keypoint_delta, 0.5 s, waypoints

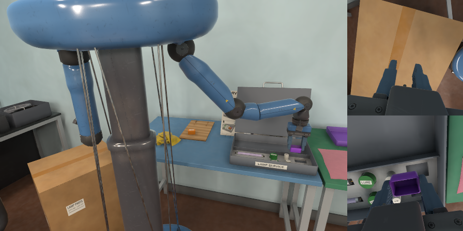R 578 561 960, -1 100 0, 94 1 -34, 49. L -548 549 1257, -11 95 29, 69 28 -66, 31. Base. Camera 647, -2 35 94, 100 6 0

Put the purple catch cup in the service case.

R524527483506501497497500500 L500500500 B500500500
